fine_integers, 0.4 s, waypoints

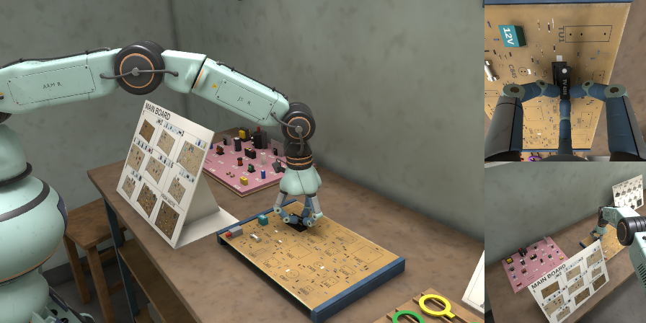R 569 -371 47, 0 0 -100, 88 -47 0, 16, tips 0 -17 133, 14 8 133, -12 7 132. Base. Camera 8 -1124 626, 44 80 -40, 85 -52 -9
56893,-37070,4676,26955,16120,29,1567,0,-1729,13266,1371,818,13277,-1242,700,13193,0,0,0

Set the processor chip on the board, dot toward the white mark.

56176,-37100,4539,27193,16203,53,52,0,-1302,12976,947,316,12889,-1125,621,13143,-9,0,0
